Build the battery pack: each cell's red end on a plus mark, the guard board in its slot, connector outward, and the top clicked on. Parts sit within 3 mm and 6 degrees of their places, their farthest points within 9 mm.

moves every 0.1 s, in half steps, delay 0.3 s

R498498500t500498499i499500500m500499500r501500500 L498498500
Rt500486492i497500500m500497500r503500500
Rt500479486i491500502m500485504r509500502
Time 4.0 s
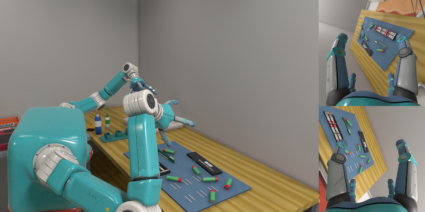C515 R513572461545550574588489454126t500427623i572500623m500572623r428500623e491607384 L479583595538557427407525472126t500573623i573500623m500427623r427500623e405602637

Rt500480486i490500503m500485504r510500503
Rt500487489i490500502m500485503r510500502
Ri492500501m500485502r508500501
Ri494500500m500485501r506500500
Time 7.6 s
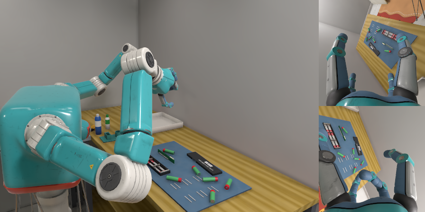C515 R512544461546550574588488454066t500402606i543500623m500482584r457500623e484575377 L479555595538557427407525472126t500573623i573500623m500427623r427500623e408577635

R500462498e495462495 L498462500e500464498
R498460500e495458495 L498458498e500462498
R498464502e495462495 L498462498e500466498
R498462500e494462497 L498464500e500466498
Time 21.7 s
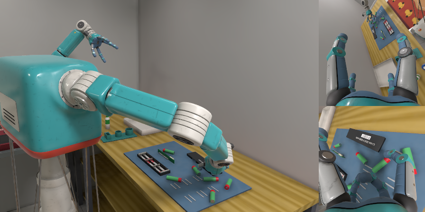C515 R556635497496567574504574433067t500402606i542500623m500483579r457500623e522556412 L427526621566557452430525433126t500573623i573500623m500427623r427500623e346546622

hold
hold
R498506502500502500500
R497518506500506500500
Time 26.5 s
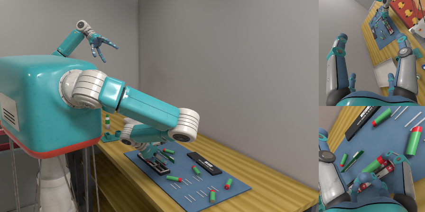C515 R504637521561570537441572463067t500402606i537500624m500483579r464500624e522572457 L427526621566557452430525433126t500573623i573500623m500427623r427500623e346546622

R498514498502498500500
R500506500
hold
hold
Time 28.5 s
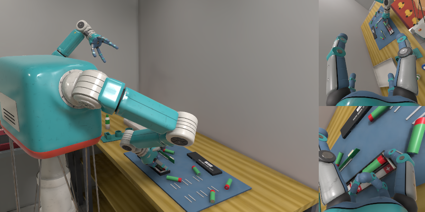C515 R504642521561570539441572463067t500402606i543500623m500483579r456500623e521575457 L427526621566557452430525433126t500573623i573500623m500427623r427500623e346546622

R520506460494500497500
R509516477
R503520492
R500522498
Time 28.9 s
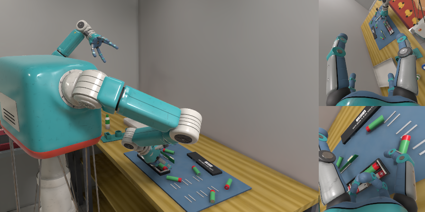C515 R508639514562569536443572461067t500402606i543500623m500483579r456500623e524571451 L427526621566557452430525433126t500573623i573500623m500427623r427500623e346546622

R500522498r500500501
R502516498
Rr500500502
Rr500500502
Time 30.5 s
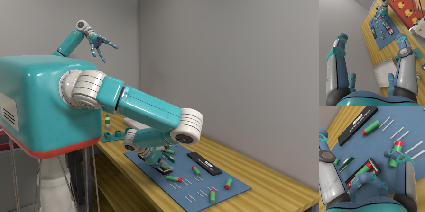C515 R509639512563569535444572459067t500402606i543500623m500483579r454500623e524570450 L427526621566557452430525433126t500573623i573500623m500427623r427500623e346546622

R498520500
R498516500500500500500
R498510500
hold
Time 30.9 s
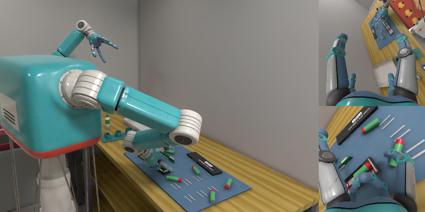C515 R509643512564569534445572457067t500402606i543500623m500483579r456500623e523573451 L427526621566557452430525433126t500573623i573500623m500427623r427500623e346546622

R500500498
hold
Rr501500501
hold
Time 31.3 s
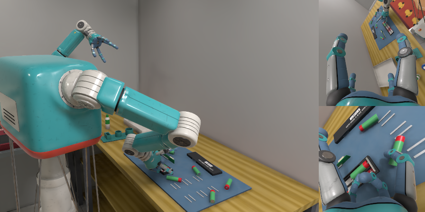C515 R509645512564569534445572457067t500402606i543500623m500483579r457500623e522574451 L427526621566557452430525433126t500573623i573500623m500427623r427500623e346546622

R500486498
R500466498
R500460500498500498500
R500472500496500497500r500500499
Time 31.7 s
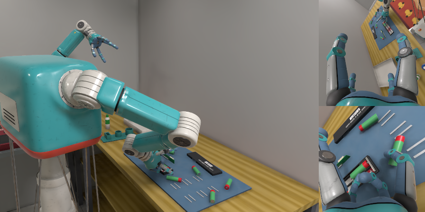C515 R509644512564569534445572457067t500402606i543500623m500483579r457500624e523573451 L427526621566557452430525433126t500573623i573500623m500427623r427500623e346546622

R500490500494500497500r499500499
R500502500495500495500
R500510498
R500516498
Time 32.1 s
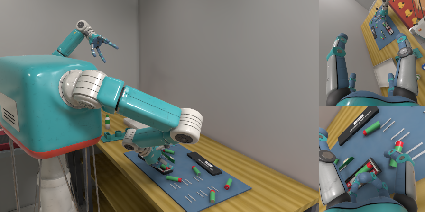C515 R509639512564569533446572456067t500402606i543500623m500483579r458500624e524570451 L427526621566557452430525433126t500573623i573500623m500427623r427500623e346546622

R500518498e495508507
R498520500
R498514500
hold
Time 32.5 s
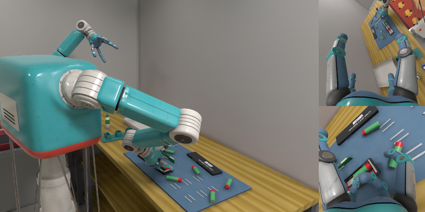C515 R509641512566569531447572455067t500402606i543500623m500483579r457500623e523572452 L427526621566557452430525433126t500573623i573500623m500427623r427500623e346546622

R500498498498500500500r500500501
hold
hold
hold
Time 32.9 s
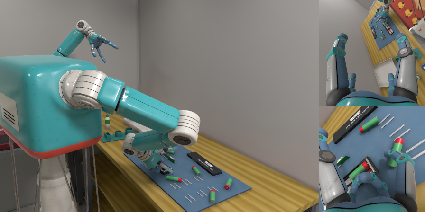C515 R509644512566569532447572455067t500402606i543500623m500483579r457500623e522573453 L427526621566557452430525433126t500573623i573500623m500427623r427500623e346546622

R500476500
R500458500r499500500
R498464500498500498500
R498484500495500495500
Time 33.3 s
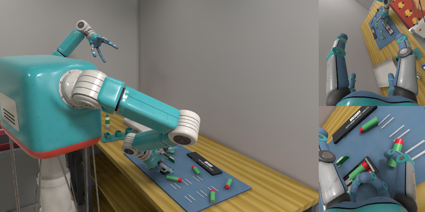C515 R509644512566569531447571454067t500402606i543500623m500483579r457500623e522573453 L427526621566557452430525433126t500573623i573500623m500427623r427500623e346546622

R500498502495500495500
R500506502494500497500r501500500
R498512500
R498518500
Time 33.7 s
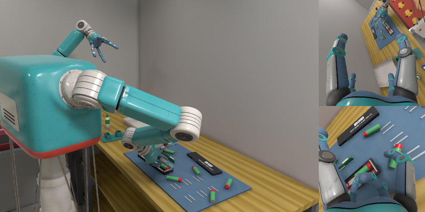C515 R509638512567568530448571453067t500402606i543500623m500483579r456500624e524570454 L427526621566557452430525433126t500573623i573500623m500427623r427500623e346546622

R498520498
R500518498
R500510500
hold
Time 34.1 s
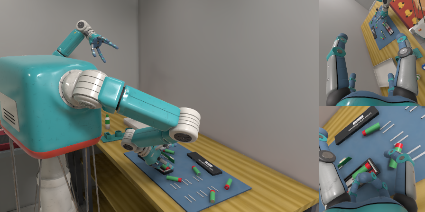C515 R509642512568568528449571451067t500402606i543500623m500483579r457500624e522572455 L427526621566557452430525433126t500573623i573500623m500427623r427500623e346546622

Rr498500499
Rr497500499
Rr496500499
Rr496500500
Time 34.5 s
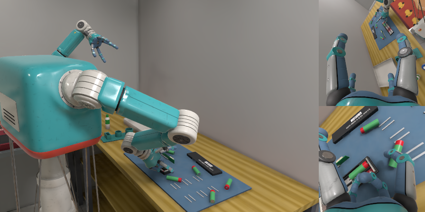C515 R509644512568568528449571451067t500402606i543500623m500483579r458500623e522573455 L427526621566557452430525433126t500573623i573500623m500427623r427500623e346546622

R498486500r497500501
R498464500r499500502
R500458500498500498500r502500501
R498472500496500497500r503500500
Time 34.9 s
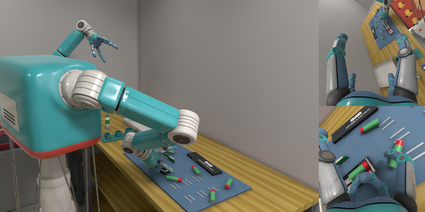C515 R509644512568568528449571451067t500402606i543500623m500483579r456500622e522573455 L427526621566557452430525433126t500573623i573500623m500427623r427500623e346546622

R498490500495500495500
R500502500495500495500
R500510500
R498516500498500500500
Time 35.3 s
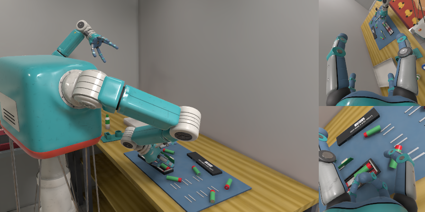C515 R509638512568568527450571450067t500402606i543500623m500483579r456500624e523570456 L427526621566557452430525433126t500573623i573500623m500427623r427500623e346546622

R498520498
R498520498
R498514498
hold
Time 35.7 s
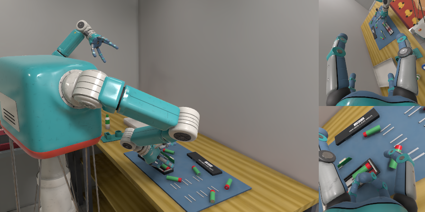C515 R509640512570567525451570448067t500402606i543500623m500483579r456500623e522572457 L427526621566557452430525433126t500573623i573500623m500427623r427500623e346546622

hold
R500498500r501500500
hold
R500486500
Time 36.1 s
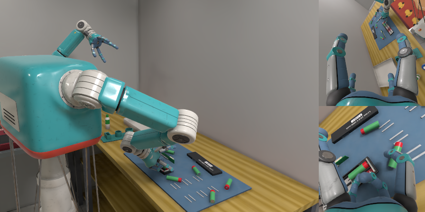C515 R509643512569567525451570448067t500402606i543500623m500483579r457500623e521574457 L427526621566557452430525433126t500573623i573500623m500427623r427500623e346546622

R500468500
R513452496502508500500
R534442489504520501500
R559450480508532501500
R580470475510538501500
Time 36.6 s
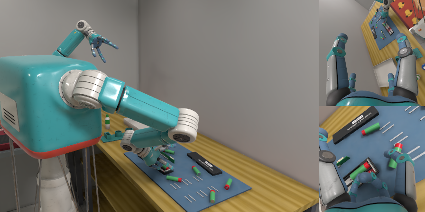C515 R509640512569567525451570448067t500402606i543500623m500483579r457500623e522572457 L427526621566557452430525433126t500573623i573500623m500427623r427500623e346546622

R589486472510544501500
R591494473512548502500
R591496475512548500500
R591498473510548497500
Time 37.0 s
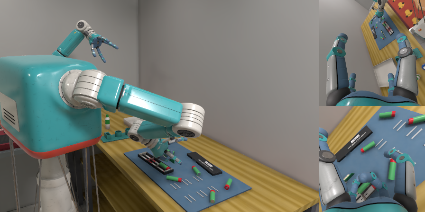C515 R521631509573567514441572463067t500402606i543500623m500483579r457500623e526566451 L427526621566557452430525433126t500573623i573500623m500427623r427500623e346546622

R589498474511548495500e503492494
R591498473511548495500
R591504473511546495500
R591516473509542495500
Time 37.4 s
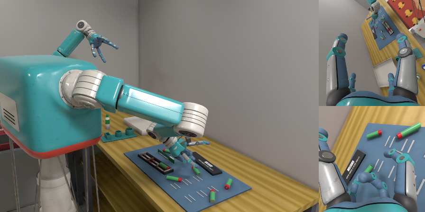C515 R541631502574567493433574491067t500402606i543500623m500483579r457500623e527564446 L427526621566557452430525433126t500573623i573500623m500427623r427500623e346546622

R578520477507534495500
R555518482505522495500
R532514488503512496500
hold
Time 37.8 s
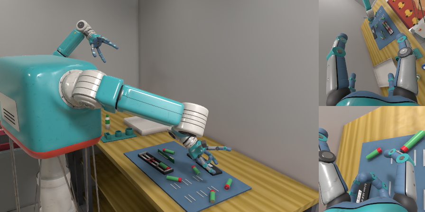C515 R561633496570565472438576519067t500402606i543500623m500483579r457500623e526564447 L427526621566557452430525433126t500573623i573500623m500427623r427500623e346546622

hold
hold
hold
R502506498
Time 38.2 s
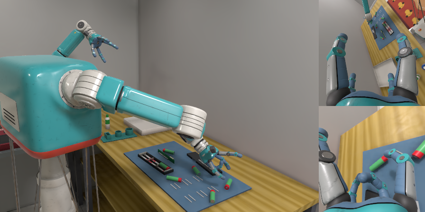C515 R569636493568564465442577528067t500402606i543500623m500483579r457500623e525566449 L427526621566557452430525433126t500573623i573500623m500427623r427500623e346546622

R505518495
R509532493
R513540492
R511536494
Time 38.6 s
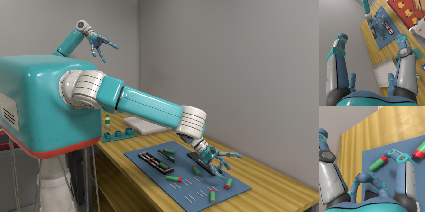C515 R570638493568564466442577528067t500402606i543500623m500483579r457500623e525567449 L427526621566557452430525433126t500573623i573500623m500427623r427500623e346546622

R505526493
R503510496
hold
hold
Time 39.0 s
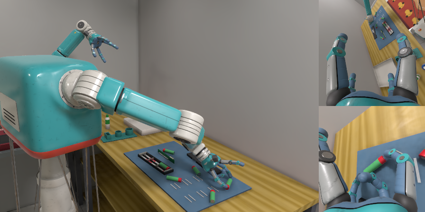C515 R572646492568564466442577528067t500402606i543500623m500483579r457500623e524571450 L427526621566557452430525433126t500573623i573500623m500427623r427500623e346546622

hold
Ri490500500r509500500
hold
Rr508500500
Ri494500500r507500500
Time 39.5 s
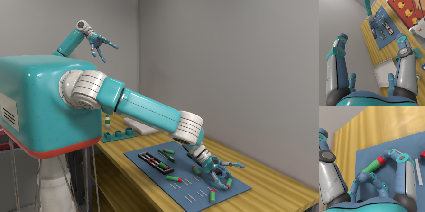C515 R572647492569564466442577528067t500402606i543500623m500483579r458500623e523572451 L427526621566557452430525433126t500573623i573500623m500427623r427500623e346546622

Ri490500499r510500499
Ri487500498r513500498
Ri486500497r514500497
hold
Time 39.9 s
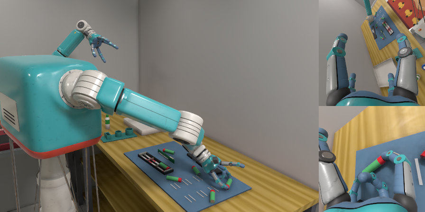C515 R572647492569564466442577528067t500402606i537500624m500483579r463500624e523572451 L427526621566557452430525433126t500573623i573500623m500427623r427500623e346546622

hold
R498480498
R496460499
R485436506502490502500
R466424511502478502500
R437436519502470502500
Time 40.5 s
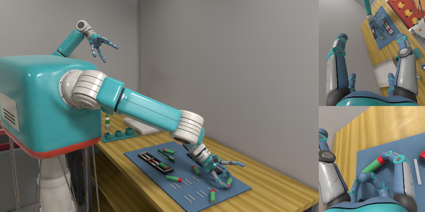C515 R572644491569564466442577528067t500402606i537500624m500483579r464500624e523571450 L427526621566557452430525433126t500573623i573500623m500427623r427500623e346546622

R413460530500464502500
R402482534500460502500
R402492536500458502500e500498500
R400498534500456502500e499502504
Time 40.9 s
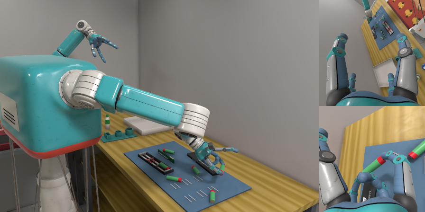C515 R562631495572566479437575518067t500402606i537500624m500483579r464500624e527563443 L427526621566557452430525433126t500573623i573500623m500427623r427500623e346546622

R402498536501454504500e499504508
R400500536501454504500
R402498536500454502500
R402498536500456502500
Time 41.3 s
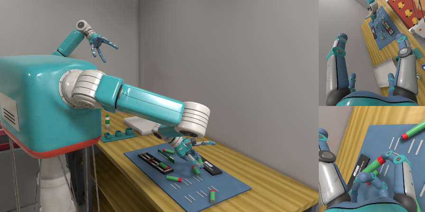C515 R541630504574567503433574497067t500402606i537500624m500483579r464500624e527562442 L427526621566557452430525433126t500573623i573500623m500427623r427500623e346546622

R402500536499458504500
R402510536497462504500
R408524533498464502500
R436536523500472502500
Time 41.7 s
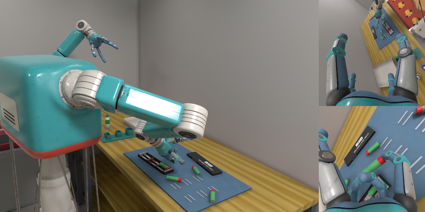C515 R517630514566569529437572472067t500402606i537500624m500483579r464500624e526566447 L427526621566557452430525433126t500573623i573500623m500427623r427500623e346546622

R468544512500482502500
R488540502
R496530499
R500520500
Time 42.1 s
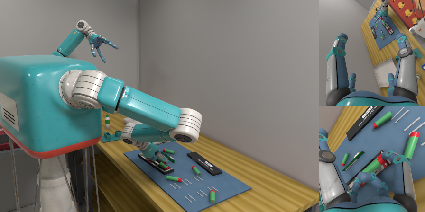C515 R504636520558570541442571460067t500402606i537500624m500483579r464500624e523571453 L427526621566557452430525433126t500573623i573500623m500427623r427500623e346546622

R500514498
hold
hold
hold
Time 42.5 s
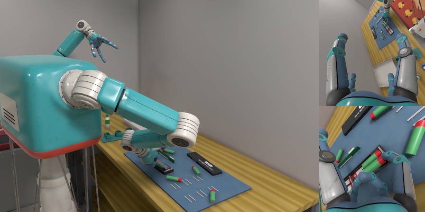C515 R503643520557570542443571459067t500402606i537500624m500483579r464500624e522575453 L427526621566557452430525433126t500573623i573500623m500427623r427500623e346546622

Ri509500500r491500500
Ri512500500r488500500
Ri512500500r488500500
Ri505500499r495500499
Ri498500499r502500499
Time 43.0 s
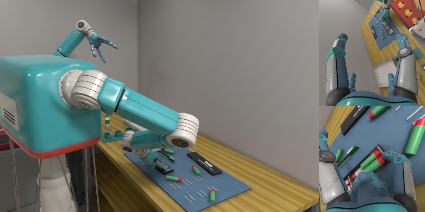C515 R503643520557571542443571459067t500402606i539500624m500483579r461500624e521575453 L427526621566557452430525433126t500573623i573500623m500427623r427500623e346546622

Ri496500499r504500499
hold
Ri498500500r502500500
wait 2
R500482498
R501468494
R513472478498500498500
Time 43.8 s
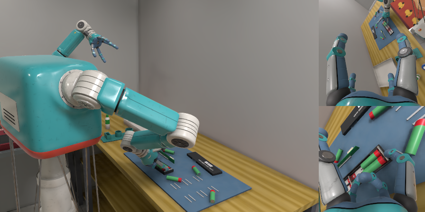C515 R503643520557571542443571459067t500402606i543500623m500483579r457500623e521575453 L427526621566557452430525433126t500573623i573500623m500427623r427500623e346546622

R526486459495500495500e514474472
R527498455495500495500e512476469
R521506465496500497500
R511512479
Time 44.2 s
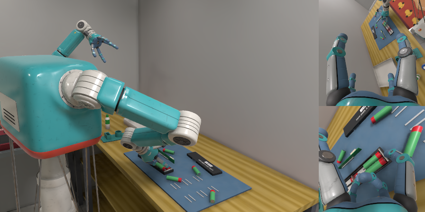C515 R504639518557570542443571458067t500402606i543500623m500483579r457500623e523572451 L427526621566557452430525433126t500573623i573500623m500427623r427500623e346546622

R505516493
R500516498
R498514498498500500500
R498510498r499500500
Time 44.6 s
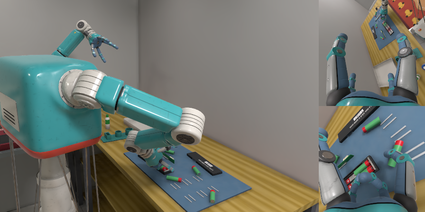C515 R509641510559570540445571456067t500402606i543500623m500483579r457500623e524570445 L427526621566557452430525433126t500573623i573500623m500427623r427500623e346546622

Rr498500501
hold
Rr497500502
hold
